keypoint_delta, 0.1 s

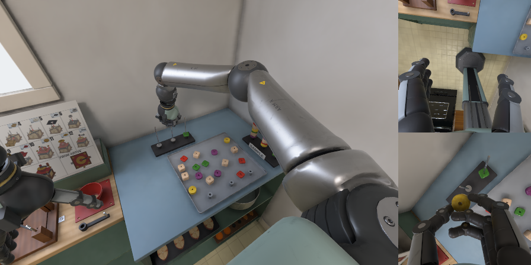R -146 520 652, -10 93 35, 97 17 -17, 0, tips 0 -30 145, 23 15 147, 0 -15 123, -23 -20 110. L -289 361 129, 0 100 0, 85 0 53, 126, tips 0 76 145, 23 -74 147, 0 -74 147, -23 -74 147. Base. Head -32 42. Camera 726, 0 67 74, 100 0 0

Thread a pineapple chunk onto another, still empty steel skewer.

R500501509496499502505501500t500502500i500497499m500500500r500500500 L500500500 B500500500
